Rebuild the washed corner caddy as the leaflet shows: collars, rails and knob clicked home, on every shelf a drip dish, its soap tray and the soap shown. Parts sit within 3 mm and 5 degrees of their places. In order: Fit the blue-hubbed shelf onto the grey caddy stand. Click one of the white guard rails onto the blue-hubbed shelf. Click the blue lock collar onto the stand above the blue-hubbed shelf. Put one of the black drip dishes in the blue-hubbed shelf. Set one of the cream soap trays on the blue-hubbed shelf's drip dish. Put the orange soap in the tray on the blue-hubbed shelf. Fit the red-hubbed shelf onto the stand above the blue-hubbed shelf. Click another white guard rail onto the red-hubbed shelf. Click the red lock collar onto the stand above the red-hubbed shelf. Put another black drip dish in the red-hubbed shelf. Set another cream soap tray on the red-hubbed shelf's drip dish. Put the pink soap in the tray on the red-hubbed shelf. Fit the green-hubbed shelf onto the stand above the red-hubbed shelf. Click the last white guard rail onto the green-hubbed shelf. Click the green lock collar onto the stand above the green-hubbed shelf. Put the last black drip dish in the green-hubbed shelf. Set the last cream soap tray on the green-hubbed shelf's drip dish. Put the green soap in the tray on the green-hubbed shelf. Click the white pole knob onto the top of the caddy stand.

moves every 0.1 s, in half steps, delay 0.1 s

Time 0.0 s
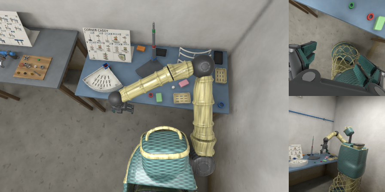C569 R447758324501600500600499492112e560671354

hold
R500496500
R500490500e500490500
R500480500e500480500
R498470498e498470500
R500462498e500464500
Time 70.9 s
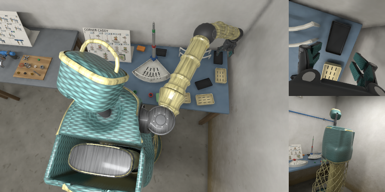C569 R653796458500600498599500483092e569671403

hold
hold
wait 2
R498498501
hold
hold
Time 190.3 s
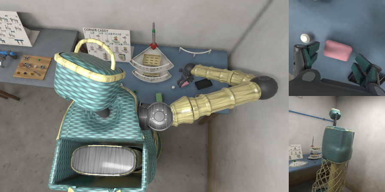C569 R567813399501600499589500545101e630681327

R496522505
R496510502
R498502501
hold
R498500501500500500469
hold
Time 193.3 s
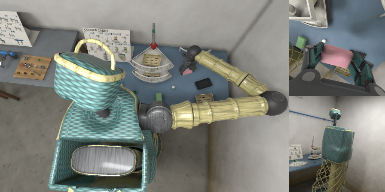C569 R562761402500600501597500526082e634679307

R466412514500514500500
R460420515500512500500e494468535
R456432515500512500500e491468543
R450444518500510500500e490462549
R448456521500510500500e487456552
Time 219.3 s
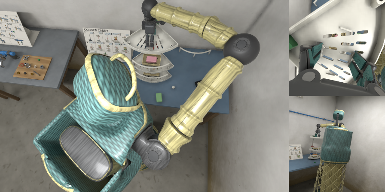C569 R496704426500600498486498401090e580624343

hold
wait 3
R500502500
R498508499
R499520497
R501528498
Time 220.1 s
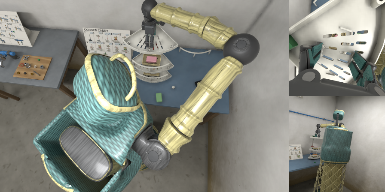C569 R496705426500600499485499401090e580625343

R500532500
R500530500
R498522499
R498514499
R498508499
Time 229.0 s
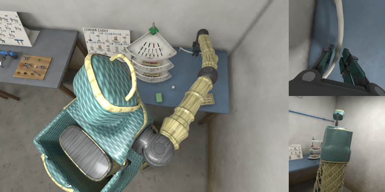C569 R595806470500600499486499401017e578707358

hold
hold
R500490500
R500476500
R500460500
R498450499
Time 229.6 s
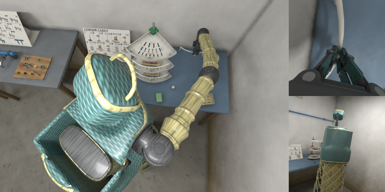C569 R595803470500600499486499401012e579705358

R498452499
R501464498
R500482500
hold
hold
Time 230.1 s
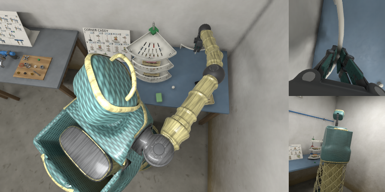C569 R595794470500600499486499401012e583699356

hold
hold
R499478497
R495454496
R488422493
R479402487
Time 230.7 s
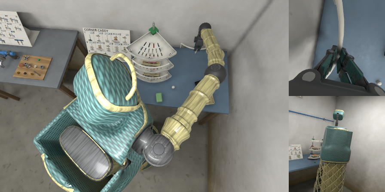C569 R595789470500600499486499401012e585695355

R471388482e535414473
R462384476
R457380474
R454384470
R452384469
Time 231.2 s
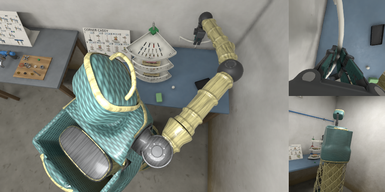C569 R587760464501600500486500401012e594673347

R450386469
R448386468
R446388467
R445388466
R444390464
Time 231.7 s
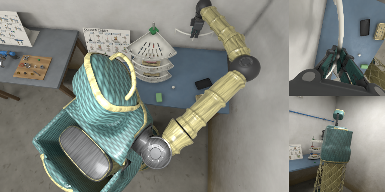C569 R573729455501600500486500401012e598652339

R440392462499500502500
R435394463
R434398460500500500500
R431404458
R428416455502500501500
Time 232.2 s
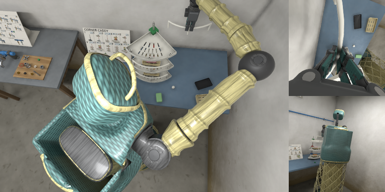C569 R557700445501600500486501401012e597634331

R428426455
R428440455
R428452455
R424466454499500502500
R422476453
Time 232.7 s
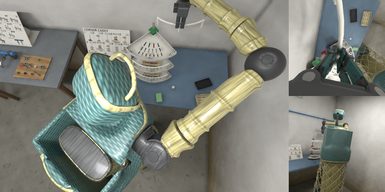C569 R538682432501600502486502401012e594621325

R422492453
R422506453502502501500
R417522449
R409534443
R405542441
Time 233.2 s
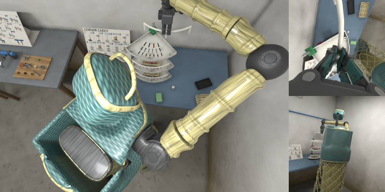C569 R517681419501600503485504401012e591615323

R406546444502500501500
R420550452e477492514
R438552461
R462550478
R482548491
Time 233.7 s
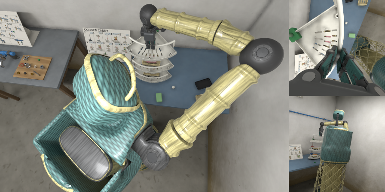C569 R495694405502600505485505401012e585612327

R494542498
R499528502
R499514502
R500506500
R500502500
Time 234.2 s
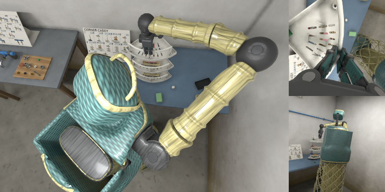C569 R492703404501600504485504401012e585615331

hold
hold
R500500500
R500504500
R500512500
R499518502
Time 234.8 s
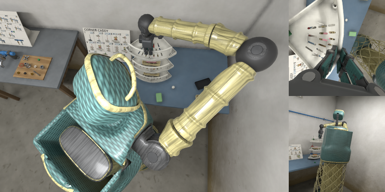C569 R493704404501600504485504401012e585615331

R499516502
R500512500
hold
R500502500
hold
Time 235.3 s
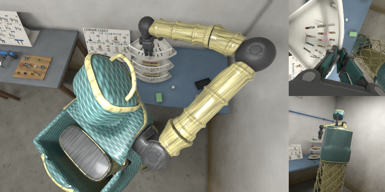C569 R493708404501600504485504401012e585617332

hold
R500508500
R500518500
R500522500
R499520502
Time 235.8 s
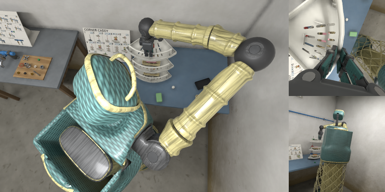C569 R493710404501600504485504401012e585618332

R499518502
R500520500
R500520500
hold
hold
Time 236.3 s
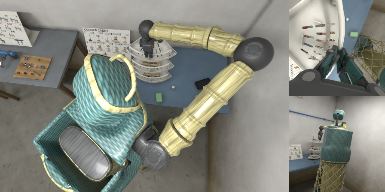C569 R493712404501600505485505401012e585619333

hold
R499502502
R500492500
R500490500500500500500
R500492500502500501524
hold
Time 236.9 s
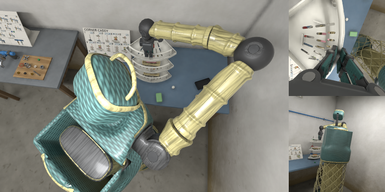C569 R493711404501600504485504401012e585619333

hold
R500498500
R500496500
R499478497
R499454497
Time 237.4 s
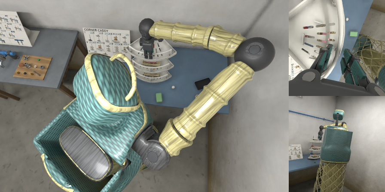C569 R493710404501600505485505401036e585618332

R498422495500496500500
R495398491500490500514
R487394484500478500500
R482408475498468499500
R475434470498464499500
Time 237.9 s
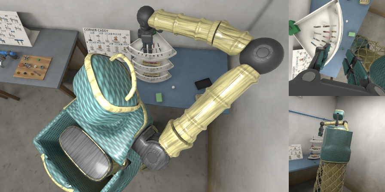C569 R492689402500600505494505400050e585611326

R470460468500464500500
R471492466500464500500
R474522470499464497500
R477552473499456497500
R478576476501446498500
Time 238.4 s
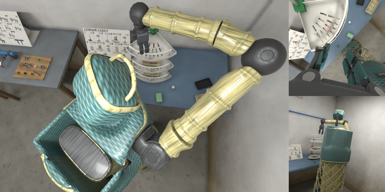C569 R485681393500600505528505404050e585610325

R481588479501442498500
R482592480502440496500
R483594482504438495500
R485594485504436495500
R488594487506438496500
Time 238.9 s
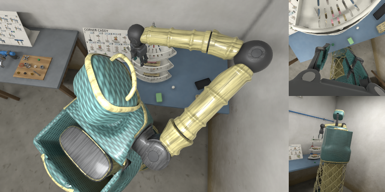C569 R479705388500600506574504433050e588626335

R488596487510438496500
R490594487513438495500
R489592489513440495500e505558524
R489592489516440498500e510564517
R489594489517440501500e513562512
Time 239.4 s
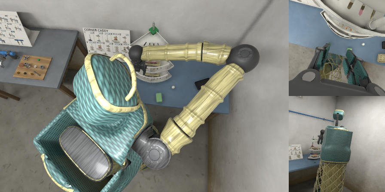C569 R476731384498599515599504487050e589642343

R491592490521440502500e517564505
R490590492523442503500e524570499
R489588491523442507500e530574491
R489588491524444510500e538580481
R490586492524444514500e538588470
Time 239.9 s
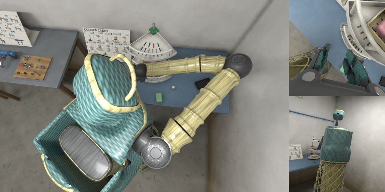C569 R473756382483594528590503544050e594661345

R489586491523444518500e544588462
R488584493523446523500
R488584493522448524500
R487586495520454525500
R486586497516460524500
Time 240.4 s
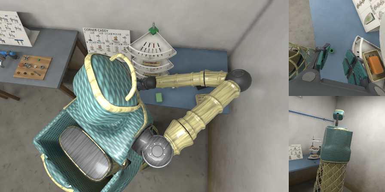C569 R469780379451582531555501584050e604682337

R484582496510472517500e487534516
R484570498504484510500e479530524
R487550501501492507500e481524520
R490530503
R497514503
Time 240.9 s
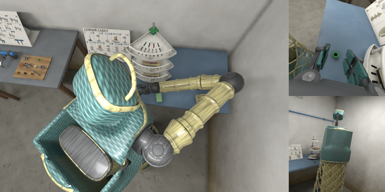C569 R464800378434571524533500594050e601692340

R499502502
hold
hold
R494512508
R485526515
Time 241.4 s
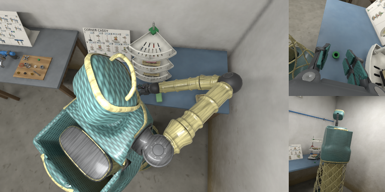C569 R464802379433571524534500594050e600693340

R476538516
R471542514
R474536511
R480528507
R485520505
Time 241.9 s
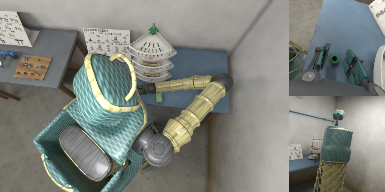C569 R457811383433571523533500594050e594703345

R490514503e494524500
R495506502
R497502501
hold
R498500499500500500460
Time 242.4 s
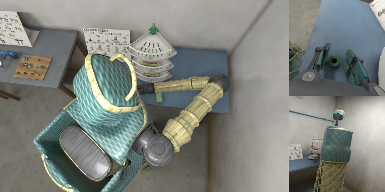C569 R455814383433571524534500594050e592707346

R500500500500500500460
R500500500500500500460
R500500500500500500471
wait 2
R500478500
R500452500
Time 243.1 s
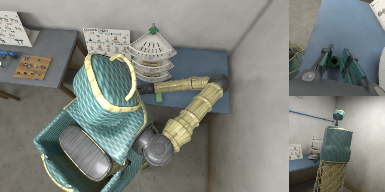C569 R455814383433571524534500594029e592707346

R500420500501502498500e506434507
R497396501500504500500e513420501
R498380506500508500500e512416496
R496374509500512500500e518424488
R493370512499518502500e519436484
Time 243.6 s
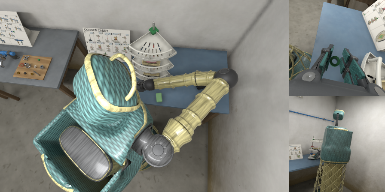C569 R455791384435571527537499593029e595690346

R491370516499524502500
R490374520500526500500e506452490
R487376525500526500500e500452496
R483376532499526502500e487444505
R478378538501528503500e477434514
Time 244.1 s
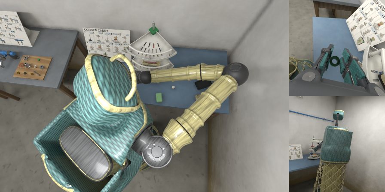C569 R453756388442571539556500583029e598672343

R474386548502526501500e470432520
R471392555500526500500e459432526
R467404560500524500500e453440530
R464418561502522501500e446448532
R462432566502522501500e447460534
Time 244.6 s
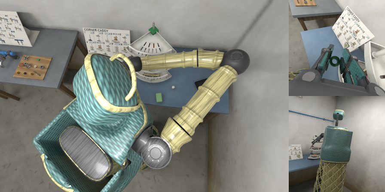C569 R446725401453571552574500567029e588653349

R460442572502522501500e439466538
R454450585502524501500e430472545
R450458596500524500500e419478549
R452464601500524500500e418482546
R459468600502524501500e423484540
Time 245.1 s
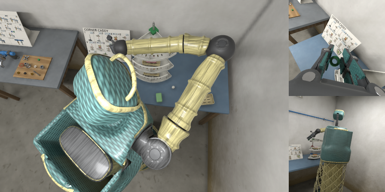C569 R434710423465572561587500549029e569644360

R473468591502522501500e435488532
R489468584502520501500e452490521
R508468575503518499500e469490511
R525470566503516499500
R543468559502516501500
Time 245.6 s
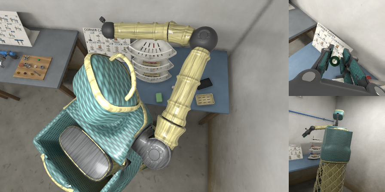C569 R429701447478572566595500531029e553640368

R559466550502518501500
R579466539502520501500e530486480
R594466528500522500500e541486474
R611468520500524500500e551482465
R623468512501526498500e556480458
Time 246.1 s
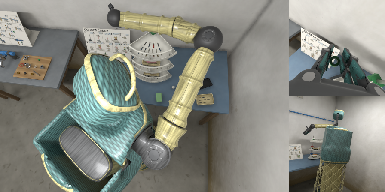C569 R447692460490571570599501514029e559636364

R628470505501526498500
R627474502498526499500
R624478503498522499500e558490453
R620482504500516500500e561498452
R603492501500510500500e554504457
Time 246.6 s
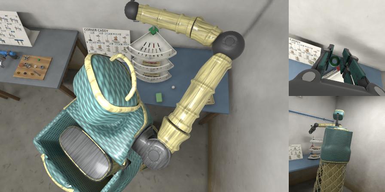C569 R481685462506571570600500491029e575632351

R584500502500506500500e542508467
R556516501e531512478
R530526501501502498500e519516491
R513528501
R504526502
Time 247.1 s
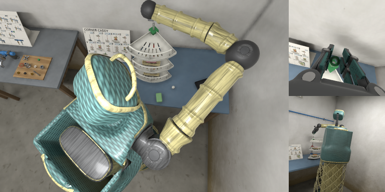C569 R501687463510571570599501485029e586635343

R500516500
R498508499
hold
hold
hold
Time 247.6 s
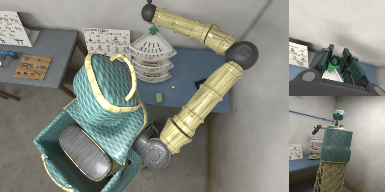C569 R502691463511571570599500485029e586636344

R500514500
R500528500
R500532500
R498528499
R498520499
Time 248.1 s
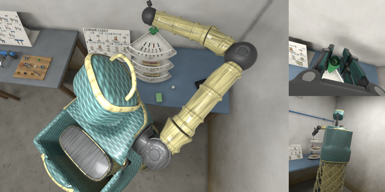C569 R502696463511571570599500485029e586638344

R500514500
hold
hold
hold
R498516499e502514505
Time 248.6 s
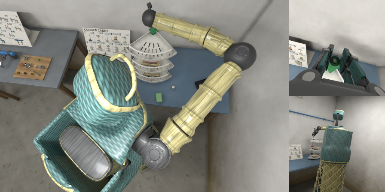C569 R502699463510571570599500485029e587640345

R500532500501500498500e503522508
R500544500e503524508
R500544500e501524509
R500536500
R500524500
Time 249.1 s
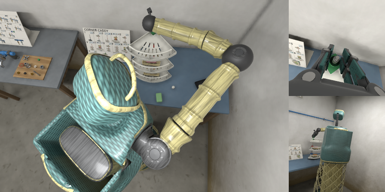C569 R501708463511570570599500485029e587645347

R498516499
R498514499
R500514500
R500520500
hold
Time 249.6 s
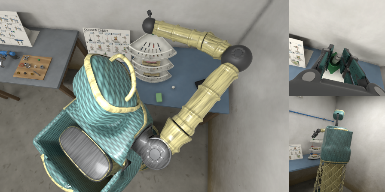C569 R501711463511569571599500485029e587646347

R500520500
hold
hold
R500512500
R500506500
R500504500
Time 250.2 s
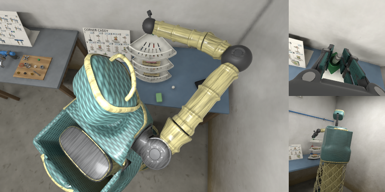C569 R501711463511570571599500485029e587647347

R500502500498500499519
hold
hold
hold
R499496497
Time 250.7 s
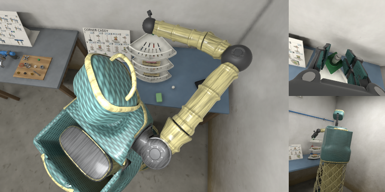C569 R502711463511570570599500485048e587646347

R498484484
R496468468e511484483
R494452452e515472474
R491442442e513462469
R495446444
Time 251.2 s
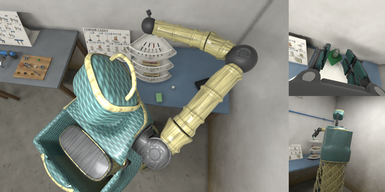C569 R501703455511570571599500485048e589642344

R507454451497502501500
R535458452491510501500
R565458447486518503540e528466447
R586460443478530506540e533472442
R602464442472540510540e527472444
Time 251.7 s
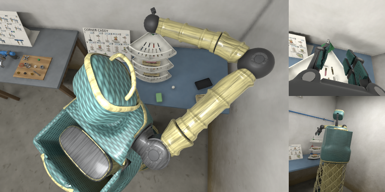C569 R510691440516575564597500475060e595632332

R601472449472540510521e525480450
R594482455474538511500e522488457
R586498460476536512500e524500462
R581514462478532512500
R584534463479534515500
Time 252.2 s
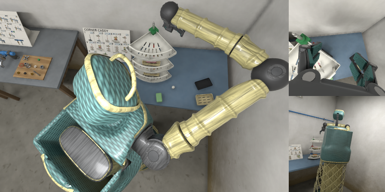C569 R535686427525589537583500444092e603628318

R586552460478538517500
R583568461479542519500
R578578463481542520500e537556472
R573592465482542523500
R568600465483542525500
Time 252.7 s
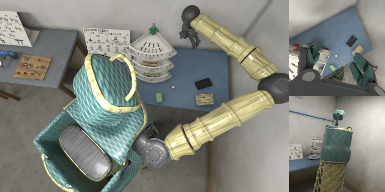C569 R558703416517598512557500418092e612638309

R565604468486540524500
R560608471489536521500
R554610473495522513500e529570466
R554612475498508506500e527570466
R553612476
